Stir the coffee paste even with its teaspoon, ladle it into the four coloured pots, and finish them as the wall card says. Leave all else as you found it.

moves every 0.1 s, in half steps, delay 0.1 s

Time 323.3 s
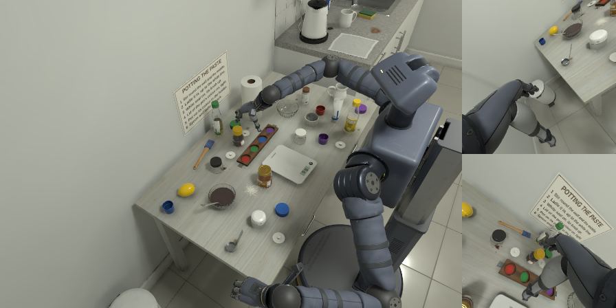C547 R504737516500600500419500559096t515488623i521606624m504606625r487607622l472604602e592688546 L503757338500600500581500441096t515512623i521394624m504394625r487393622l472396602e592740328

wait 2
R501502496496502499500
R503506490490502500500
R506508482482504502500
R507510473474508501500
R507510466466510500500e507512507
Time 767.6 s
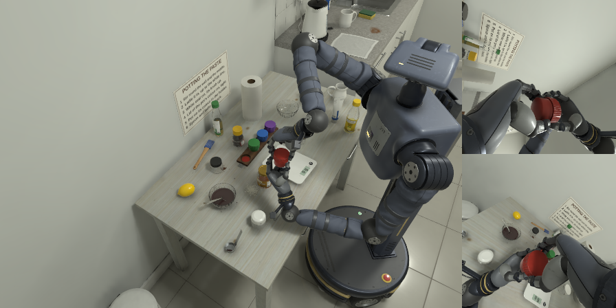C547 R533716450500600500417500556050t514514624i525578625m507579625r490543556l478541551e557645513 L532724450527407526571500429041t517483624i523425625m506427626r490457556l478458551e615771399

R500502500501532498500
R500502500500534500500 Lt490466489
R502502501500526500500
R502502504501516498500 Lt496467490m500512495
Rt495536491m500489496 Lt514484496i498518496m500506499
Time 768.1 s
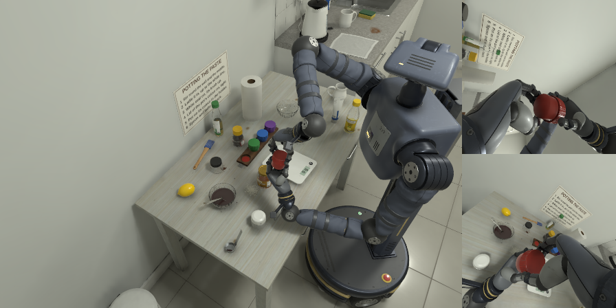C547 R533716449500600499430501572047t533513624i522578625m506573624r490543556l478541551e556646508 L532724451527407527571500430009t502460618i524430625m506442620r490457556l478458551e615771399

Rt488535492m500491497 Lt513499503i498514498m500501502
Rt486536492i499482497 L500500500500500500500t511506505i499511499m500499503
Rt484536492 Lt509503503i499512498m500500502
Rt484536491i500482497 Lt508500501i499513497m500502500
Rt484536491m501490496 Lt508498500m500504499
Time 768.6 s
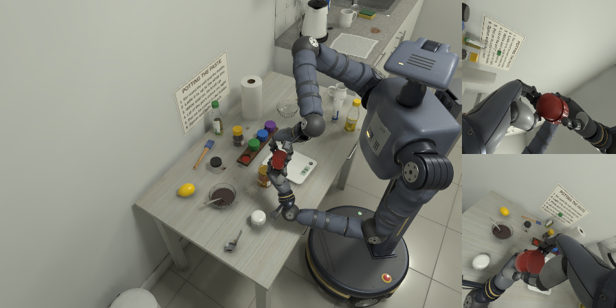C547 R533716449500600499432501573048t530513624i522578625m505574625r490543556l478541551e556646508 L533725452526408528572499430005t508459620i524435626m506442623r490457556l478458551e615771400

Lt508498501m500503500
Lt508502502i499508498m500499501r500500501l500500501
Rt491537491i498484497 Lt505516505i500495501m500485503r500501502l501502502
Lt506532505i500481500m500472502r500502505l501502505
Rt491537490 Lt506536504i500481500r500502508l501502507
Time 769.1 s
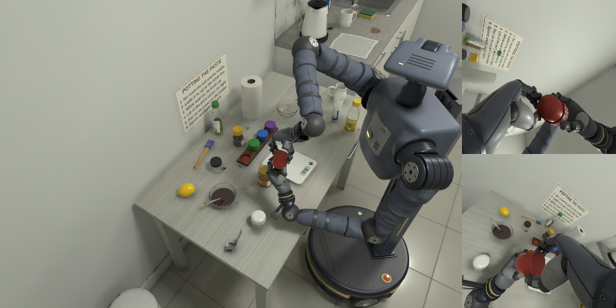C547 R533715449500600499432501574050t520512624i524578625m506576625r490543556l478541551e556646508 L533725452526408528572500430014t506463621i524433626m506435625r490458557l479460552e615771400

Rm501485495 Lt510531501i500480499m500481500l500501506
Rt500536491 Lt509520499i499489499r500501505
Lt503506500i499495500m500495500r500500502
Rt507535492i498483497m499481495 Lt500497500r500500501
Li500501500
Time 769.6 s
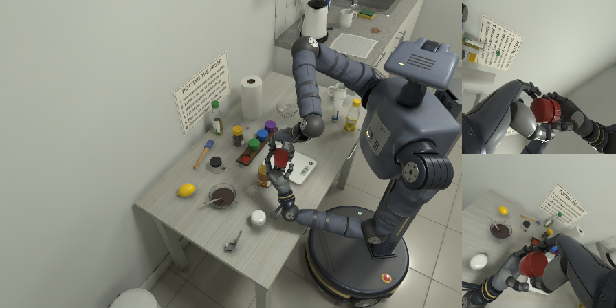C547 R533716450501600500432501574049t509514624i524578625m507579625r490543556l478541551e556646508 L532724451526407527572500430076t517501624i523410626m506411625r490460566l478461559e615771400

Rt507535492 Lt499496500
hold
hold
Rt505536491
L500502497
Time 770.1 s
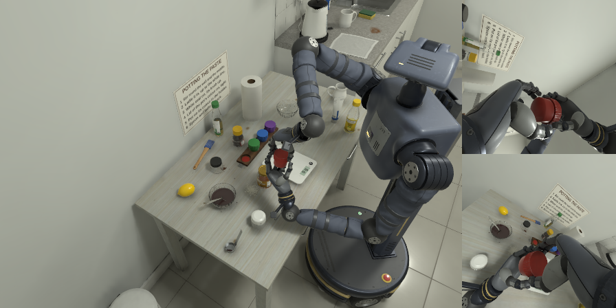C547 R533716450501600500432501574050t513514624i525578625m507579625r490543556l478541551e556646508 L532724451526407527572500430070t515496624i523411626m506411625r490460566l478461559e615771400

L497506493500498500500
L494514491
Rt505536491 L493524490
L491532489
L489538487
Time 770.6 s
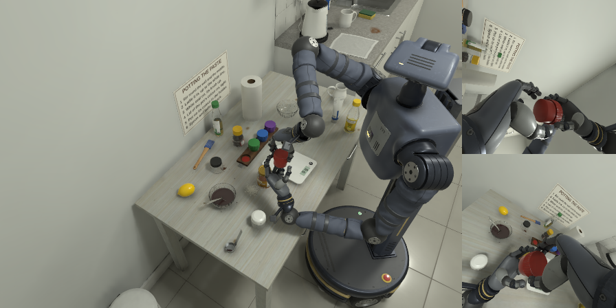C547 R533716450501600500432501574050t514514624i525578625m507579625r490543556l478541551e556646508 L531728449526407528572500431070t515496624i523411626m506411625r490460566l478461559e615771399

L488538489
L490536490
L493528493
L496518495
L497510493499498502500
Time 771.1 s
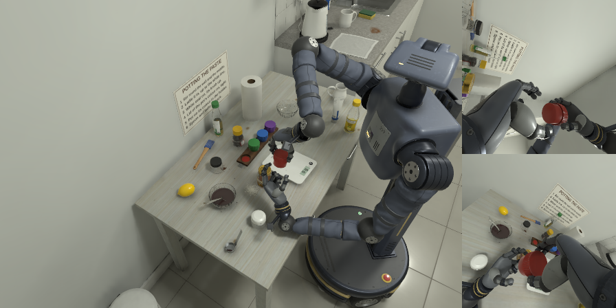C547 R533716450501600500432501574050t515513624i525578625m507578625r490543556l478541551e556646508 L529737446526407528572500431070t515496624i523411626m506411625r490460566l478461559e612771400

L498504489493496507500
L501502478484494516500
L502502462472490525500
L503502448461486534500
L505502442452484539500
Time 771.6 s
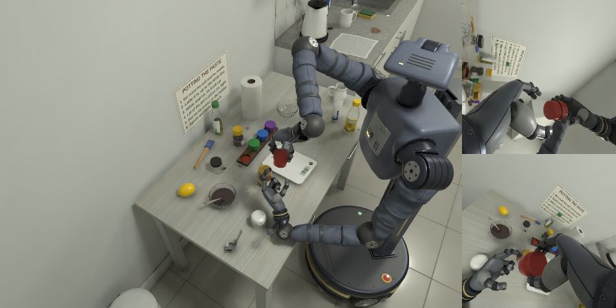C547 R533716450501600500432501574050t515513624i525578625m507578625r490543556l478541551e556646508 L529739441536417543576500436070t515496624i523411626m506411625r490460566l478461559e610770394

R499502504500498500500 L506502437446482540500e491474407
R496506512500496500500 L506500437445482539500e499470403
R488516526501492498500 L507498439443482538500
R477528542504486498500 L509498440443482535500
R468538561504482498500 L511498441441482534500
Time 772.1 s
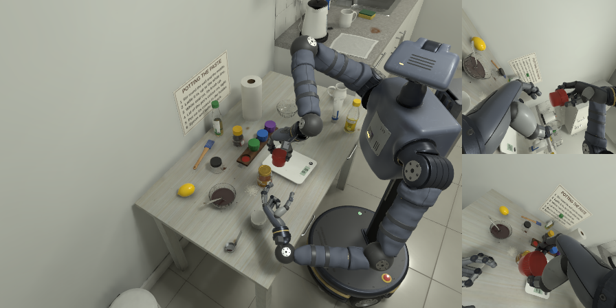C547 R531719454502600501429501570050t515513624i525578625m507578625r490543556l478541551e556647511 L531741426548465580586500449070t515496624i523411626m506411625r490460566l478461559e608763371

R463544572504478498500 L512498442441482531500
R462548576504476498500 L511498444439482530500
R461548578506476499500e500520572 L511498444438482527500
R462548576506476499500e504520570 L513496445438482524500
R462548576506476499500e506524571 L514498446438482522500
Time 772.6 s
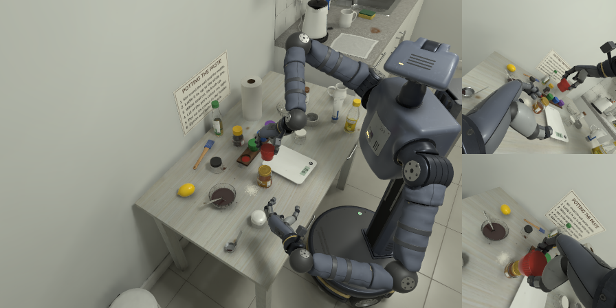C547 R521731473503600506416499554050t515513624i525578625m507578625r490543556l478541551e554652529 L533743411535526590593500464070t515496624i523411626m506411625r490460566l478461559e615751349

R462550576506476499500t504536490i497482496m500483495e507526569 L513498448436482520500
R461550578506476499500e511528567 L512500452434482519500
R461548578506476499500e512534568 L512500452434482516500
R461548578506476499500e515552578 L512502452435482512500
R462548576504476501500e519566580 L512504452433482511500
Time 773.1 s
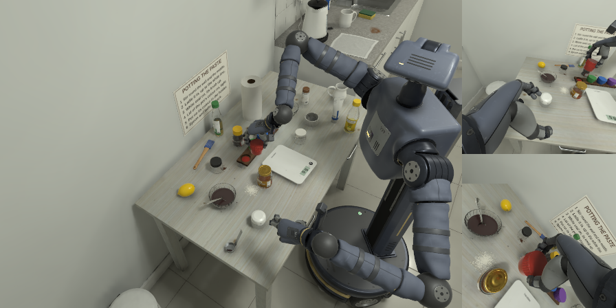C547 R511744494503599511406499534050t517514624i524578625m507578625r490543556l478541551e556660547 L536745396512578562598500480070t515496624i523411626m506411625r490460566l478461559e624732331

R461550578506476502500e522572575 L511506454433482508500
R462548574506478502500e525570568 L509504457435484508500
R465550569504478501500 L506504460442484505500
R471548558503482502500 L505506469456488503500
R480544542503488502500e516542529 L504504478470492501500
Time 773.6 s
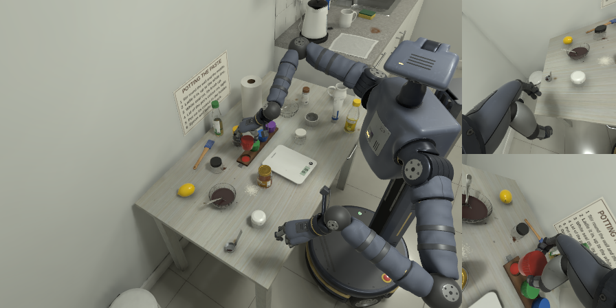C547 R501758513500599516401497513050t517514624i524578625m507578625r490543556l478541551e562677566 L538747383500599511600500496070t515496624i523411626m506411625r490460566l478461559e623720326

R491536523502492501500e508538516 L502502487483496500500
R496524509e504520508
R499512502t501536491e498506499
Re498504499
hold
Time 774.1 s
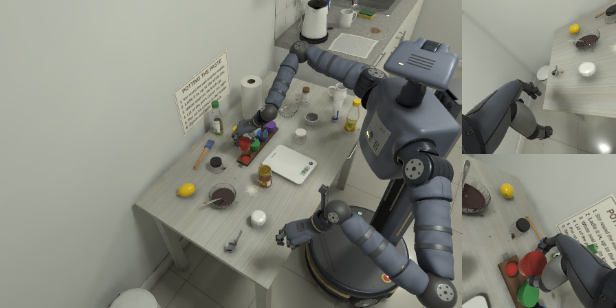C547 R499765518498598517400497508050t516513624i524578625m507578625r490543556l478541551e564683570 L538747380500600501600500498070t515496624i523411626m506411625r490460566l478461559e620721326

hold
hold
R500504500
R500512500
R500526500
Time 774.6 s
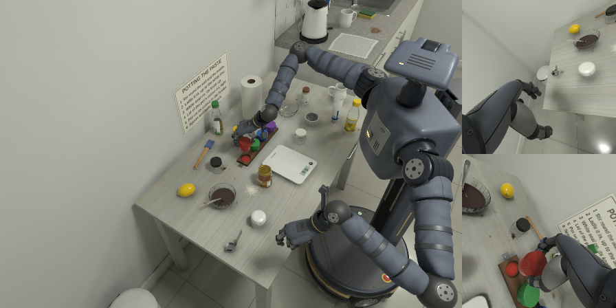C547 R499766518498598517400496509050t516513624i524578625m507578625r490543556l478541551e564684570 L538747380500600501600500498070t515496624i523411626m506411625r490460566l478461559e620721326

R502536501
R500546503
R502550501
R500548500
R500542500e489518487
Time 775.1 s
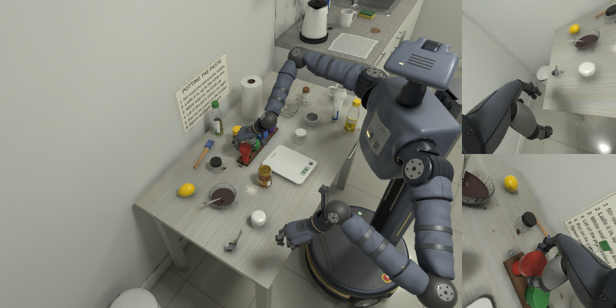C547 R499777518498598517400497509050t516513624i524578625m507578625r490543556l478541551e563689568 L538747380500600501600500498070t515496624i523411626m506411625r490460566l478461559e620721326

R500534500
R500528500
R500520500
R500512500
R500508500
